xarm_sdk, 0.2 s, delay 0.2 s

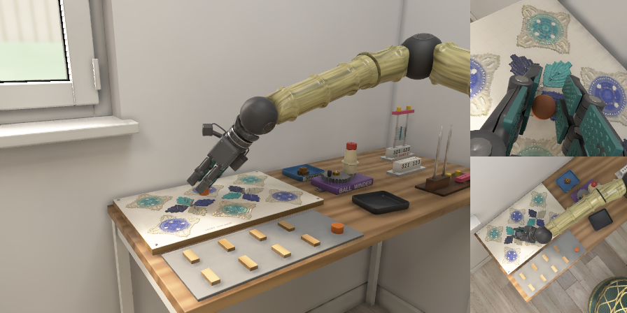R 910 -111 89, 64 11 -76, 17 -99 0, 27. Base. Camera 388 571 390, 51 -82 -27, -85 -53 0
arm.set_servo_cartesian([909.9, -111.0, 88.7, 179.7, -40.5, 10.0])
arm.set_gripper_position(202)
base.move(0.0, 0.0, 0.0)

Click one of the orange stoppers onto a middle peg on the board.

arm.set_servo_cartesian([941.3, -99.6, 73.1, 179.4, -41.1, 8.3])
arm.set_gripper_position(113)
base.move(-0.2, 0.0, 0.0)
